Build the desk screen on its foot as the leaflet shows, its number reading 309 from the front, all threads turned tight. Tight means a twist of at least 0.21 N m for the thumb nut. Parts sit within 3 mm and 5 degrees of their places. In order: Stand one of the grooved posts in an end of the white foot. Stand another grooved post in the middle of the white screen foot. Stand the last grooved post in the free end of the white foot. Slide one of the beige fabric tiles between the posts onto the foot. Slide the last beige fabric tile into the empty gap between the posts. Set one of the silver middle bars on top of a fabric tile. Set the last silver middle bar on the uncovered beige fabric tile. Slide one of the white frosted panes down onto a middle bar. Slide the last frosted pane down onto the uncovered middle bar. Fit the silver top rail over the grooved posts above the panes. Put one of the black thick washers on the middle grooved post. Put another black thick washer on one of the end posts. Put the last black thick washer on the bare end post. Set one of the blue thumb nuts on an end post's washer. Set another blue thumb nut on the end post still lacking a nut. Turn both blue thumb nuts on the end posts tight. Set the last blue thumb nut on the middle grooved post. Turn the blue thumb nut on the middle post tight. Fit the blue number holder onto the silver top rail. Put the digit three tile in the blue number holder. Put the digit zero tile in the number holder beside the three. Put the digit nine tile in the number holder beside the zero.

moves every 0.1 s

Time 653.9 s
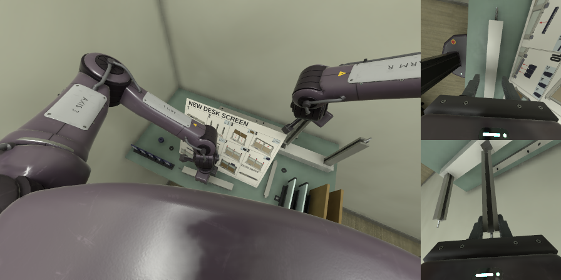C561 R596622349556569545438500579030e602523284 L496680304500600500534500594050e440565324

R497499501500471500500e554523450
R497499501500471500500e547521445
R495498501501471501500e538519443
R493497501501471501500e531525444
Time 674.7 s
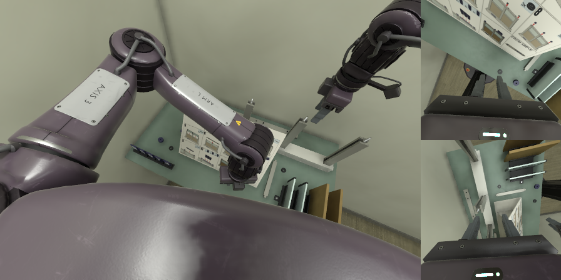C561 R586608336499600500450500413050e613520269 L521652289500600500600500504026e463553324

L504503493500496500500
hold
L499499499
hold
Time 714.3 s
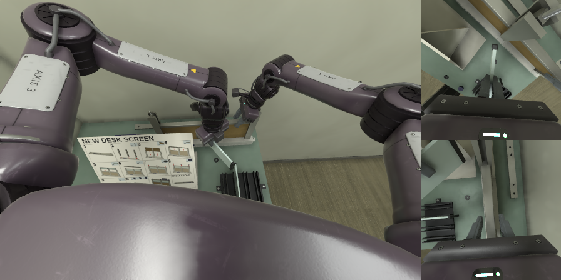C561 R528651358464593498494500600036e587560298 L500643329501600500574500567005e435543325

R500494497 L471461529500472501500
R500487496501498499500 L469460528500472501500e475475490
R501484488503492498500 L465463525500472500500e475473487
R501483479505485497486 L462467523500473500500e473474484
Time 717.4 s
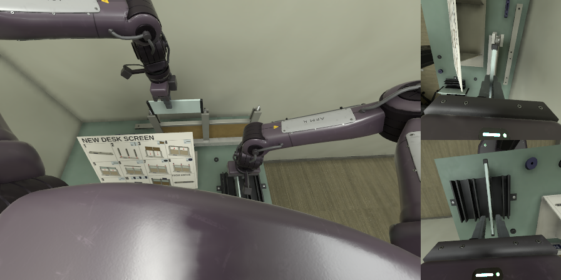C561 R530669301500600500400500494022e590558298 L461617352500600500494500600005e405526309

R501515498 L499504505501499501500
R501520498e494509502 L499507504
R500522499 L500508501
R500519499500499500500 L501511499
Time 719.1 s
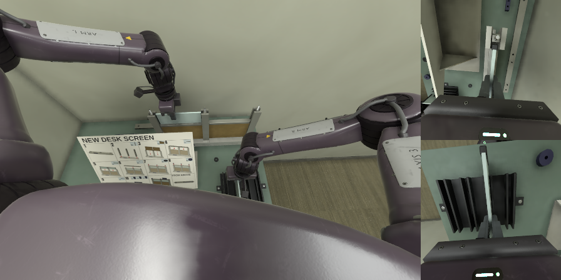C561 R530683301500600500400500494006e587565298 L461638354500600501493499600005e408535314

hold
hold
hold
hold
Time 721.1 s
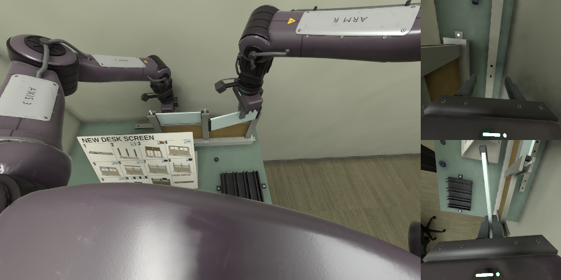C561 R527619346500600499474501597006e581526298 L451669379499600508494492599064e419554321

R499491537501522500500 L501539498
R500495523500514500500 L501525497
R501497510501507500500 L501511497
R501498502501503500500
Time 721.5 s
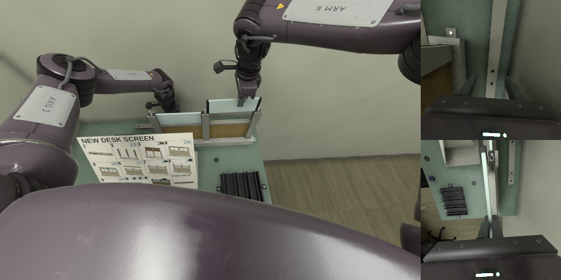C562 R527617355500600500493500600006e574527300 L451680378499600508494492599064e422563320

L501499497
hold
hold
hold
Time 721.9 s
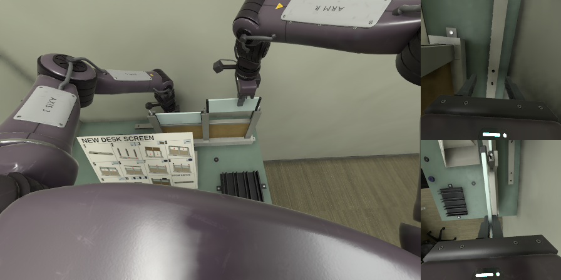C561 R526617355500600500493500600006e573527300 L451679378499600509494491599064e422563320

R501499501 L500502499
R502500504 L500505498
R502503505 L500511498
R502506505 L500516498
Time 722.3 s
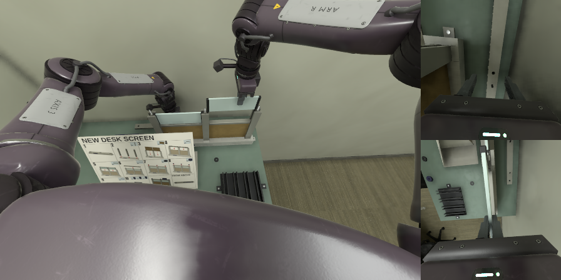C561 R527618358500600500493500600006e572528301 L451684378499600508493492599064e424565320

R502508503 L501519497
R501510500 L501519498
R501513498 L501516498
R501518497 L500511498
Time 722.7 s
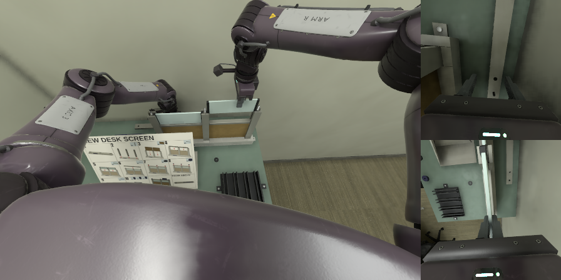C561 R527624358500600500493500600006e571531302 L451692378499600508494492599064e428571320

R501525497 L500506498
R501530498 L500502499500500500460
R501528498 L500500498500500500460
R501522499 L501499498500500501460
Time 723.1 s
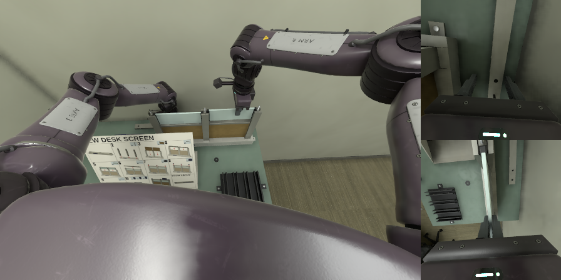C561 R527636358500600500493500600006e570538303 L451693378499600508494492599064e429573320

R500512498
R501505498
L500498497501500500460
L500499497500500500463
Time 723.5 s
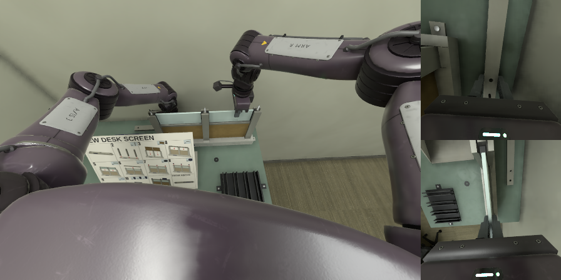C561 R527638359500600500493500600006e570540304 L451693378499600509494491599030e429573320

L500499499500500500500
R501502498500501500500
hold
hold
R501502498500500500500
hold
hold
R502502498500500500516
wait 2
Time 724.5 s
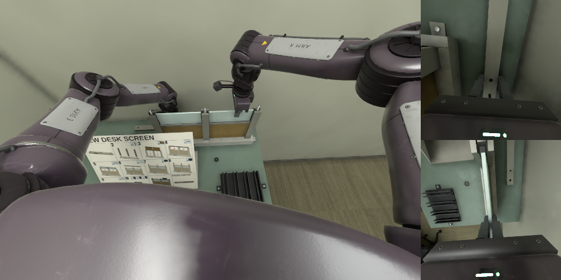C561 R527638359500600500494500600006e570540304 L451693379499600508494492599030e430573320

hold
hold
hold
hold
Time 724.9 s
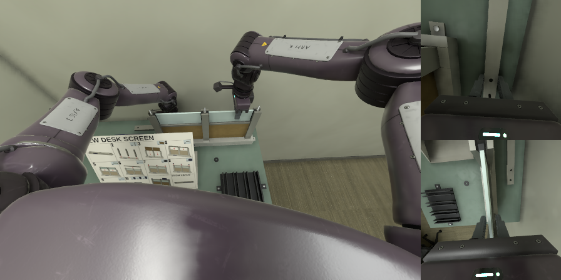C561 R527639358500600500494500600022e570540304 L451693378499600508494492599030e429573320

hold
R500495498 L502496498
R501489498 L504490498
R504480497e500487498 L508479498
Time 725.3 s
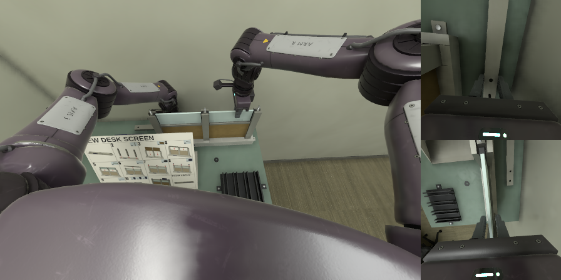C562 R527636358500600500494500600022e571539303 L452691378499600508494492599030e429572320

R510471494 L512467498
R520465490 L518456498e496474505
R532464485 L521449498e498470505
R543469482 L524446497e501471505
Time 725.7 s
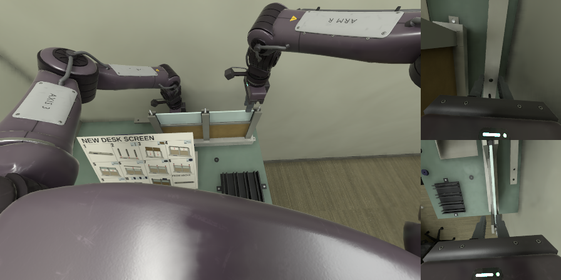C562 R535623355500600500494500600022e580529299 L459675378499600509494491599030e425560321

R551476479 L524445498e501473502
R554482478 L523446498e504474503
R554486477 L522446498e507475502
R554488477 L522446497e510475502
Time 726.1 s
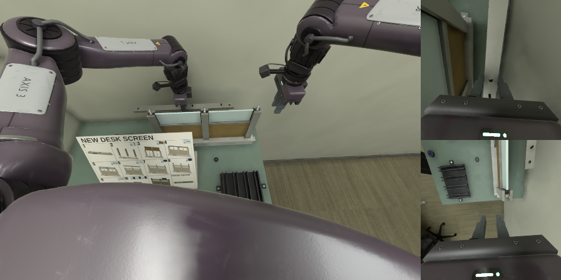C561 R560613346499600500494500600022e598523287 L469648378499600509494491599030e423548322

R555488477 L523447495
R553489478 L523450489
R547490481 L524452483
R536493484e513497482 L524457476e508472497
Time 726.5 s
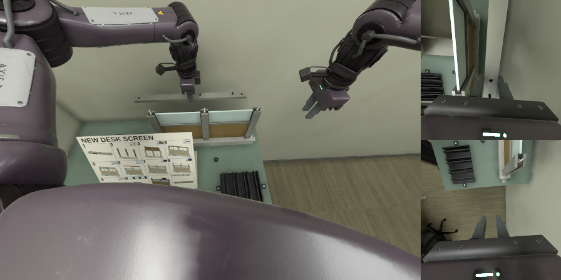C561 R582609338499600500494500600022e612522273 L479627373499600509493491599030e425537322

R522494490 L524462469e509470496
R511496494 L522470464500501500500e507474495
L519482458e505483496
L516493457e503491498
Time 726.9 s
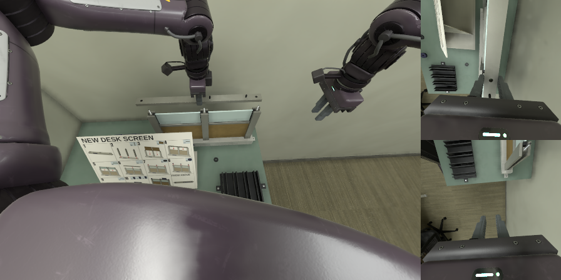C561 R587608336499600500493500600022e615522269 L489616357499600509494491599030e426526320

L513502459e505491498
L510506466e507492499
L506504476e505497500
L503502486e503500501
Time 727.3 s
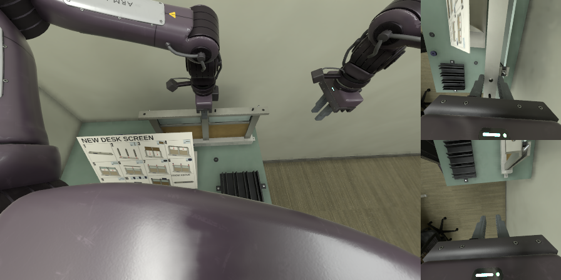C561 R587609336500600500494500600022e615522269 L494618345499600509494491599030e428523319

hold
L499499498
hold
hold
hold
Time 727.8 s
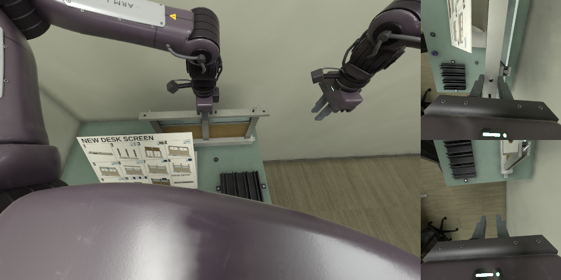C561 R587609336500600500494500600022e615522269 L494619344499600509494491599030e428523319

hold
R498499498 L498499499
hold
L498499499
hold
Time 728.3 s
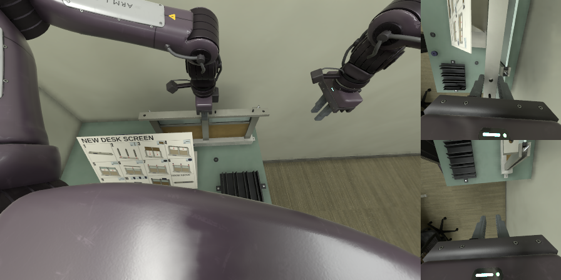C561 R586609336500600500494500600022e615522269 L494619344499600509494491599030e428523319

hold
L499498502
L498498507
L498499513
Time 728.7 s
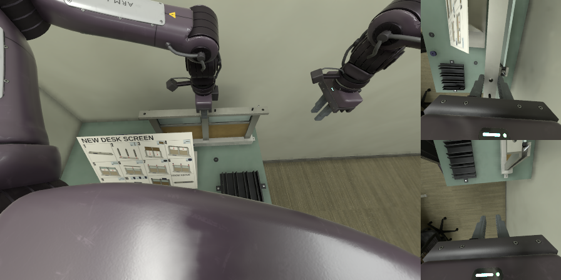C561 R586609336500600500494500600022e615522269 L493619347499600509494491599030e428523319

L498499519
L498499521
L498500518
L498502511
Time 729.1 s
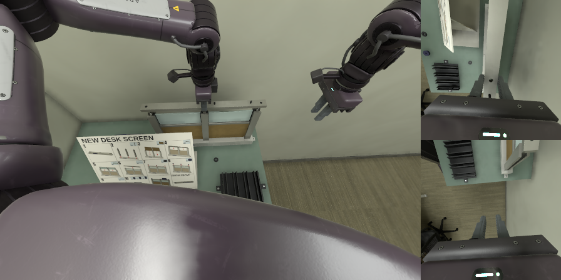C561 R586609336500600500494500600022e615522269 L493619355499600508494492599030e430524320

L498503505
L499504501
R499498498 L499505499
L499507498
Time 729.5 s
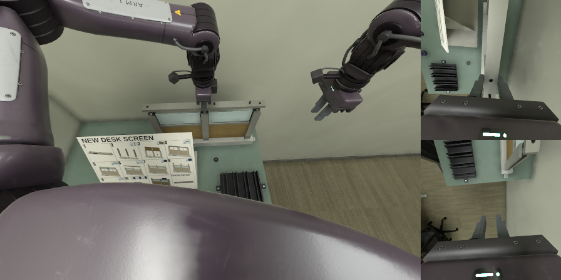C561 R586608336500600500494500600022e615522269 L493622356499600509494491599030e430526320

L499507498
L499509499
L499510499
L498511498e505505502
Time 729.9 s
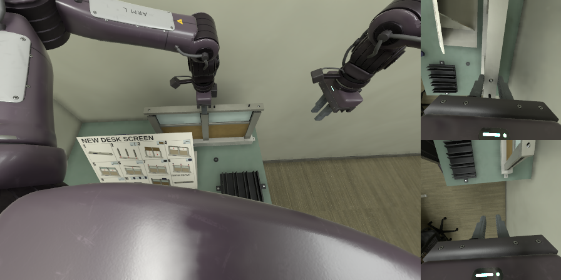C561 R586608336500600500494500600022e615522269 L493627356499600509494491599030e431528321

L498509499e505504502
L499505499e504504502
L499502498e502502501
hold
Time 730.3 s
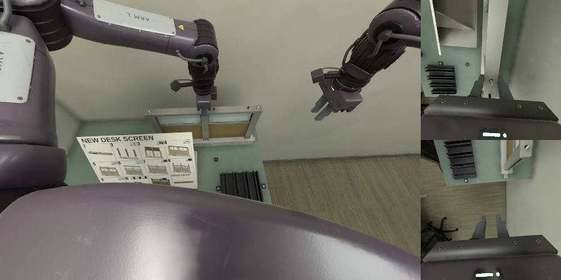C561 R586608336500600500494500600022e615522269 L493629356499600509494491599030e432529322

L499500499
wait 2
L499500499500499500516
hold
L499500499500500500500
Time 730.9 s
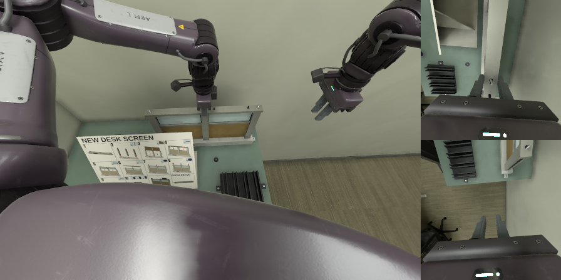C561 R587608336500600500494500600022e615522269 L493629356499600509494491599030e432529322

hold
hold
hold
R498500498 L498499498
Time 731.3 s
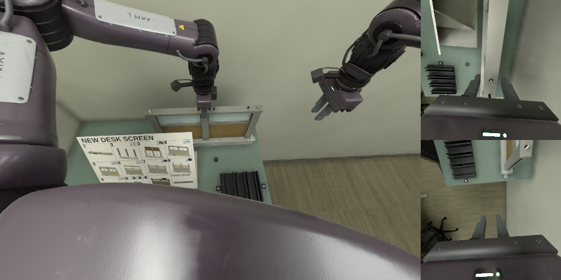C561 R586608336500600500494500600022e615522269 L493629356499600508494491599046e432529322

R495503496 L495496498
R490508494500498500500 L490491499499500499500
R481516489500496500500 L482483499498500499500
R472523485500495500519 L473476499498500500500
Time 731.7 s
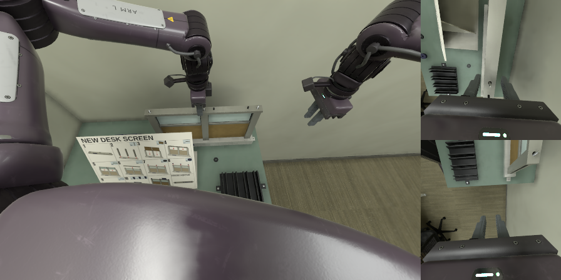C561 R581614333500600500490500599022e615523270 L487624356499600507494493600046e427527320

R466529482500493500500 L464473500498500500500
R461533480500492500500 L458473502497500500500e472489486
R460535479500492500500 L454476505496500500500e473489484
R461535479500492500500 L453479506497500500500e476492485
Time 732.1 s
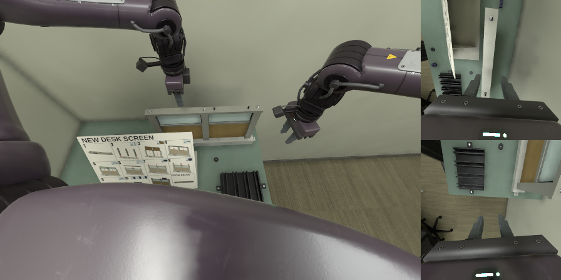C561 R565629325500600499478501598040e613528276 L469613358500600502494498600046e414522313

R461536479500492500500 L457484506498500500500e479496487
R461536479500492500500 L464488505498500500500
R462535478500492500500 L474492503
R463534479501493500500e476519526 L485494501
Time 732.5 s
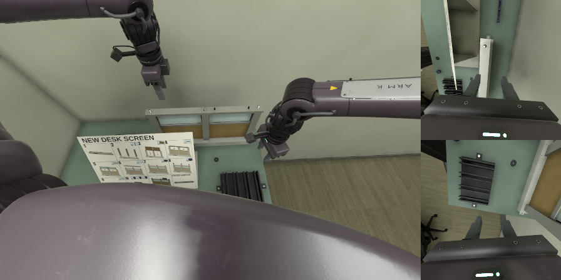C561 R548645315501600499467501594041e606536286 L455609360500600500494500600046e406521307

R463535479501493501500e474521525 L493497499
R463535478500492501500e471524524
R463535478500492500500e467527523
R463535479500492500500e465529521
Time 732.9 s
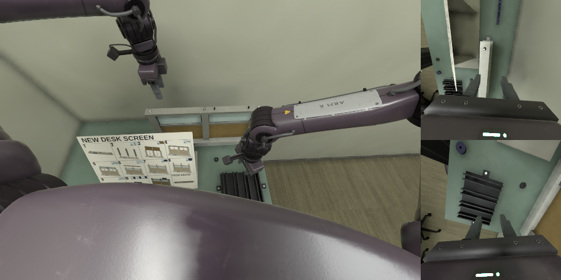C561 R531660306501600499456501590041e592546297 L454608360500600500494500600046e405521307

R462535479500492501500e464529517
R463534480501492500500
R466531481501493500500
R472527483500494500500
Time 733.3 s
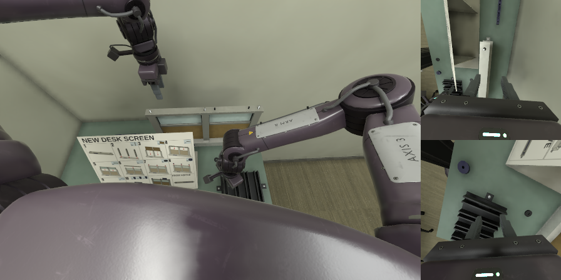C561 R516676298501600500446501584041e576559303 L454608360500600500494500600046e405521307

R481519488500496501500
R489511492500498501500
R496504496
hold
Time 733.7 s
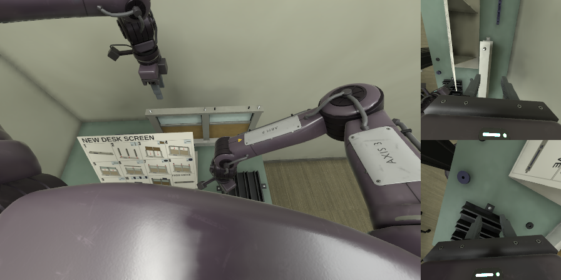C561 R511680295500600499443501582041e569565303 L455608360500600500494500600046e405521307

hold
R500499499
hold
hold
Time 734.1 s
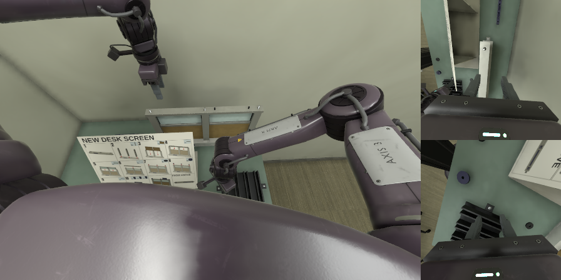C561 R511680295500600499443501582041e569565303 L454608360500600500494500600046e405521307

R502500499 L502499499
R503500499
hold
hold
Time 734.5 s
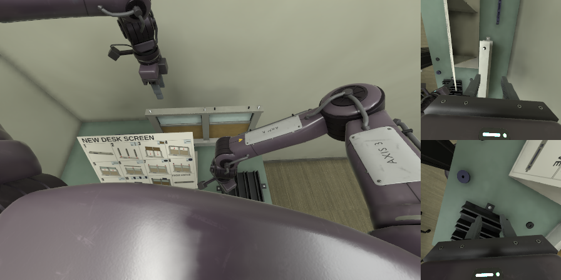C561 R512680296500600499443501582041e570565303 L455608360500600500494500600046e405521307

L501499498
hold
B496502505
B486508516
B473515531
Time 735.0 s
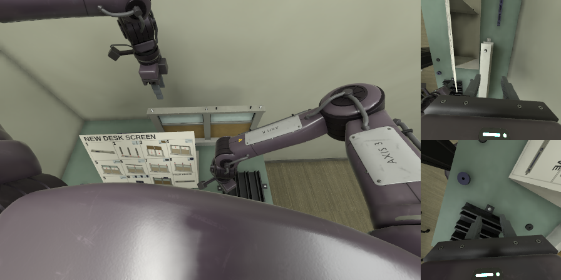C562 R511681295500600499443501582041e568565301 L454609359500600500494500600046e403521305

R496498495501499499500 B461521545
L492497492 B454524552
B453525553
B459522547
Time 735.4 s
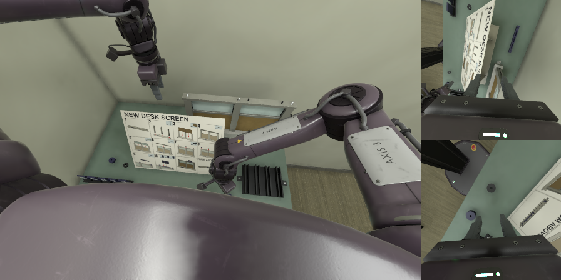C561 R512680295501600500443500582041e570565304 L455608359500600501494499600046e406521306

B469516536
L511501505499500501500 B484508519
hold
hold
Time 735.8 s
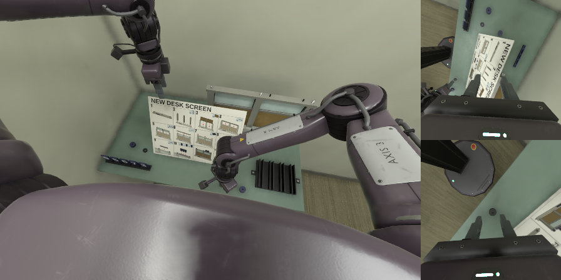C561 R514680298501600500443500582041e574565306 L457608362501600500494500600046e410521311

hold
R496499497500500500500
hold
hold
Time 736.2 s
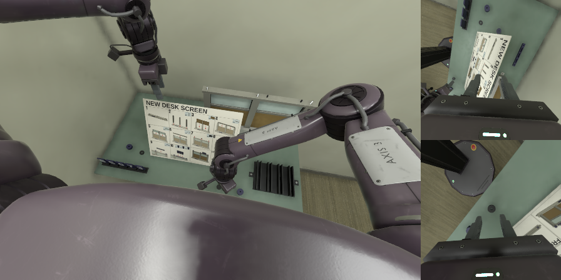C562 R511681295500600499443501582041e568565302 L454609360500600499494501600046e404521305

hold
hold
hold
hold
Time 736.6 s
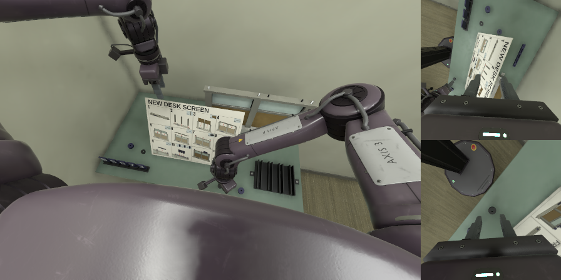C561 R512680296500600500443500582041e570565304 L455608360500600500494500600046e406521307

R499499498500503500500
R498499497500508500500
R499499498501516500500
R501499500501522500500
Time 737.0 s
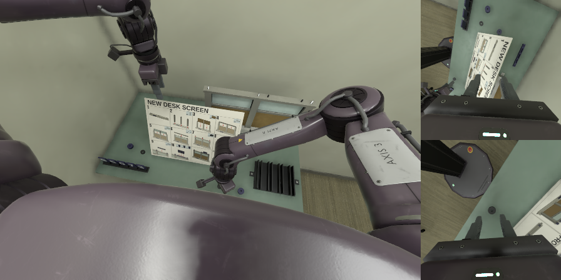C561 R512680296500600500454500589041e571567303 L455608360500600500494500600046e406521307

R501500501500525500500 L502499499
R501500501500525500500
R501499500500518500500
R500499500501511501500
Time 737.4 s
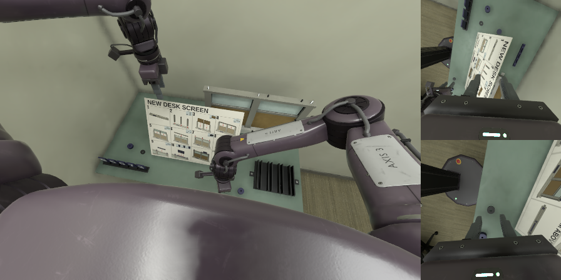C561 R511680296500600500487500599041e573571301 L455608360500600500494500600046e405521307

Re500499500
R500500498500501500500
hold
hold
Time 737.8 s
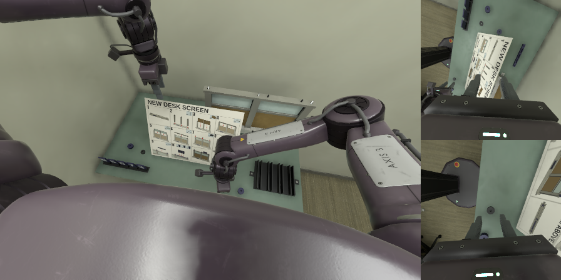C561 R511680296500600500491500600041e573571301 L455608360500600500494500600046e406521307

R501502499
R501506499
R501512498
R500517498500500500500
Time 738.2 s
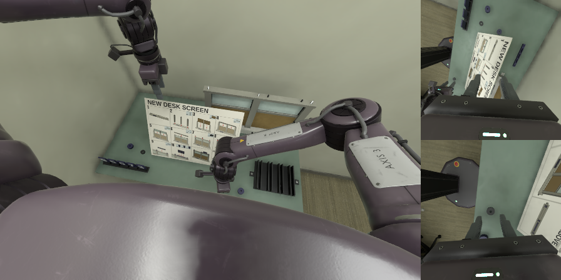C561 R511684296500600500491500600041e573572301 L455608360500600500494500600046e405521307

R500519499
R500520499
R501517499
R501512499500500500460
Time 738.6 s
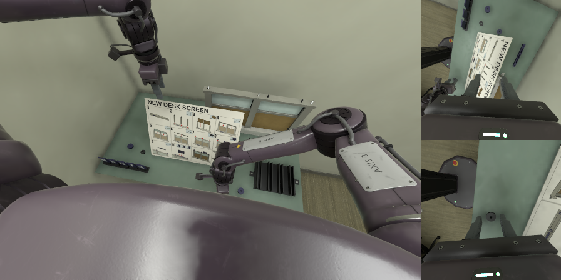C561 R511692296500600500491500600041e571578299 L455608360500600500494500600046e406521307

R501506499
R501502499
hold
R500500499
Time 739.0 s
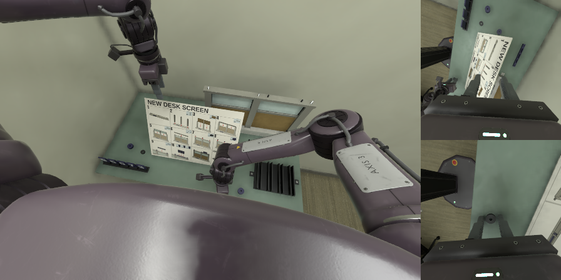C561 R511694296500600500491500600032e570579299 L455608360500600500494500600046e405521307

hold
hold
hold
hold
R502494501 L498504496500499500500
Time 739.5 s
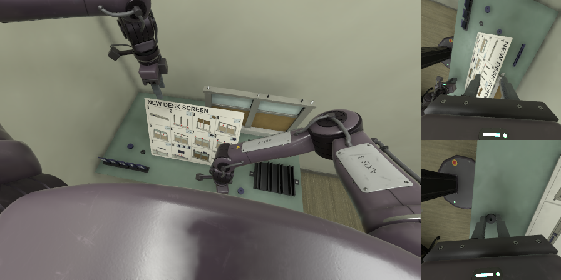C561 R511694296500600500491501600023e570579299 L455609360500600500494500600046e405521307

R504487504500501500500 L494510493500497500500
R506476511500502500500e509482505 L487520490500495500500
R508465516500503500500e513474506 L481530486500492500494
R511456521500504500500e517470505 L476537483500490500500
